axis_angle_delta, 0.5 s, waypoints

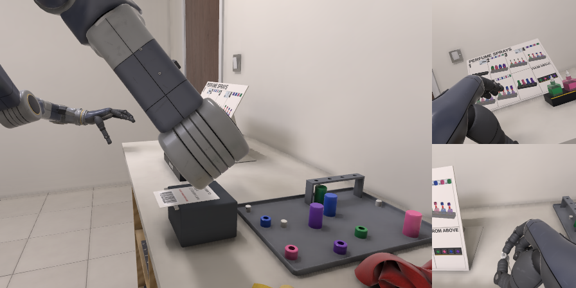R 474 -232 983, 60 35 -72, 51 -86 1, 2, tips 18 34 106, 18 58 108, 6 44 66, -10 42 59, -21 41 53. L 604 198 929, 16 -73 -66, -57 48 -66, 96, tips 15 12 123, 21 -106 124, 4 -106 125, -13 -107 122, -28 -104 102. Base. Camera -263 -584 1149, 89 39 -24, 41 -91 1

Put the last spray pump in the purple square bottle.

right position: 1.0 6.9 -0.9; rotation: 0.49 -0.81 -0.33 8.5; gripper: 0.0; thumb: 0.0 0.1 -0.1; index: 0.0 -0.2 -0.1; middle: 0.0 0.0 0.1; ring: 0.0 0.0 0.1; little: 0.0 0.0 0.0
left position: 0.0 0.0 0.0
base: 0.0 0.0 0.0
